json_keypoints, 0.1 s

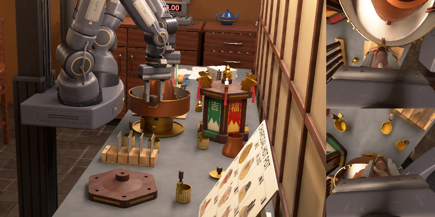R 321 -98 171, -1 0 -100, -86 -51 1, 41. L 330 188 171, 1 0 -100, -99 -10 -1, 41. Base. Camera 560 -1842 651, -11 95 -28, 99 13 4
{"right": {"points": [321.3, -98.0, 290.6, 346.9, -82.8, 170.4, 294.4, -114.1, 170.8]}, "left": {"points": [328.4, 188.0, 291.0, 299.6, 184.8, 170.6, 360.3, 191.2, 171.4]}, "base": [0.0, 0.0, 0.000]}

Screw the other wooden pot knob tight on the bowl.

{"right": {"points": [321.3, -98.1, 291.1, 335.9, -72.3, 170.9, 305.7, -125.4, 171.3]}, "left": {"points": [328.3, 187.5, 290.4, 304.6, 170.5, 170.1, 354.3, 206.0, 170.8]}, "base": [0.0, -0.1, 0.000]}
